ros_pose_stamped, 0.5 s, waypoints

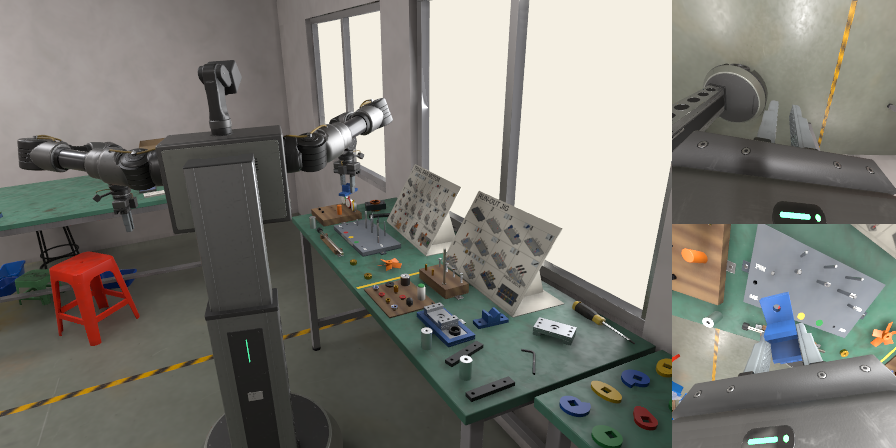R 538 -442 218, 0 1 -100, -69 -72 0, 34. L 361 430 216, 0 0 -100, 100 1 0, 18. Base. Camera -1377 -158 810, 93 -11 -36, -14 -99 -7
right_pose: {position: {x: 0.5383, y: -0.4424, z: 0.2176}, orientation: {x: -0.928, y: 0.373, z: 0.003, w: 0.002}}
right_gripper: {position: 0.0339}
left_pose: {position: {x: 0.3615, y: 0.4301, z: 0.2164}, orientation: {x: -0.705, y: -0.709, z: 0.001, w: 0.002}}
left_gripper: {position: 0.0176}
base: {forward: 0.0000, left: 0.0000, turn_left: 0.000}

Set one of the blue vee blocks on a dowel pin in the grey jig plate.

right_pose: {position: {x: 0.5702, y: -0.4452, z: 0.2075}, orientation: {x: -0.838, y: 0.545, z: 0.003, w: -0.001}}
right_gripper: {position: 0.0240}
left_pose: {position: {x: 0.3606, y: 0.4296, z: 0.2171}, orientation: {x: -0.703, y: -0.711, z: 0.002, w: -0.001}}
base: {forward: -0.0002, left: 0.0000, turn_left: 0.000}
